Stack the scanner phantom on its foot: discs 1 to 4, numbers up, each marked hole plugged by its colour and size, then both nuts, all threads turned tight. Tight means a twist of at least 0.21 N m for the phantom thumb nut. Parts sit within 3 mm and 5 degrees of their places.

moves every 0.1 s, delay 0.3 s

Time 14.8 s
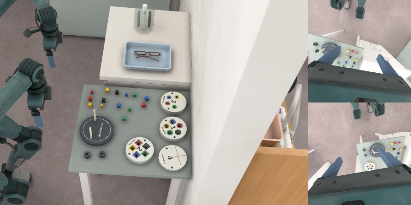C553 R420796454499600499496501600110e381753391 L414817540499600500496500600110e379774604

hold
B504501498
B514503494
B529506488
B542509482
B552512477
B558513475
B560513474
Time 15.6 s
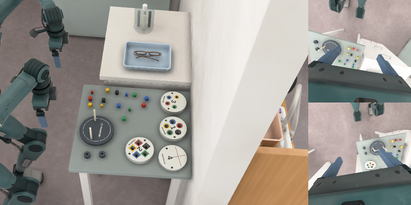C553 R427796453500600499498501600110e384753391 L423817539500600500498500600110e387774605

B558512475
B552511477
B542509482
B530507487
B516504493
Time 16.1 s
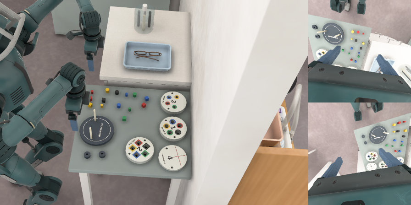C553 R454796451499600499508501600110e405753393 L459817537499600500508500600110e427774606

hold
hold
hold
hold
hold
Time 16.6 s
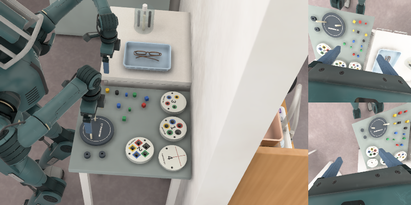C553 R464796449499600499511501599110e415753394 L471817535499600500511500599110e446774605

hold
hold
L508505496500492498500
L519512492499481496490
L531520486497469493500
L540525482495460491500
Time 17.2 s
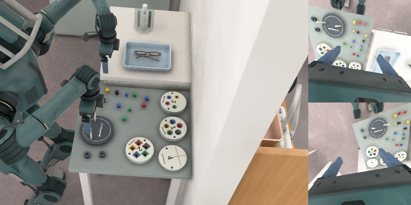C553 R463796449499600499511501599110e415753394 L470817535499600500511500599110e445774605

L545528480494456491500e516502481
L546528479492454491500e516502479
L546528478490454490500
L547528479488455490500
L547528479486455491500
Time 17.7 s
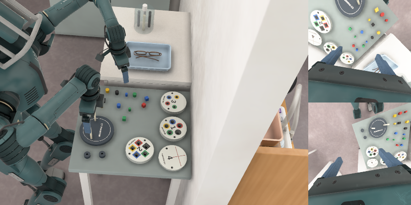C553 R463796449499600499511501599110e415753394 L487828527512599497454508589100e452775598

L546527479484456491500
L546528478482456491500
L546528478481457491500
L547528478479457492500e514520471
L546527479477458492500
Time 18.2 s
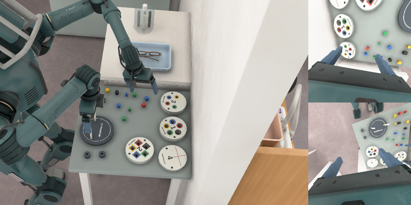C553 R463796449499600499511501599110e415753394 L512843516531595494408531522100e461781585

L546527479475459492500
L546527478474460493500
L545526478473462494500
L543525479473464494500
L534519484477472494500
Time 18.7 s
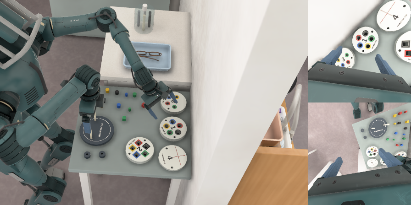C553 R463796449499600499511501599110e415753394 L536858504549587490429533438100e468793569

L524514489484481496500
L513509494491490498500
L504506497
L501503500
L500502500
